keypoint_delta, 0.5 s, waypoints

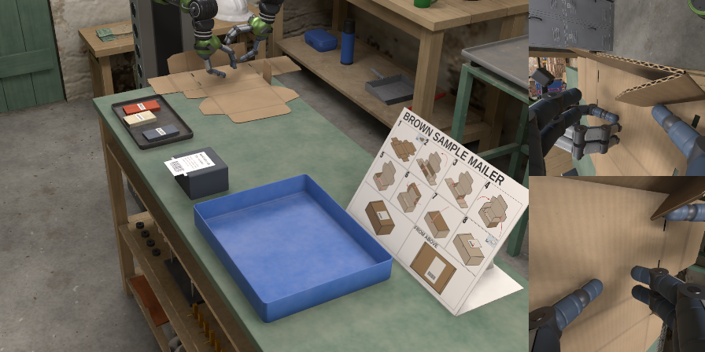R -131 996 2246, 55 82 17, 72 -57 40, 30, tips 0 -24 145, 12 23 147, -12 23 147. L -102 959 2334, -75 58 -31, 53 81 22, 75, tips 0 47 146, 12 -45 146, -12 -45 146. Base. Camera 1878, 0 54 84, 100 0 0

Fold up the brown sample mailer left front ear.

R498512503478516493519484514t500473502i500500500m500500500 L483507509497495499503502501t500499499i500500500m500500500 B500500500
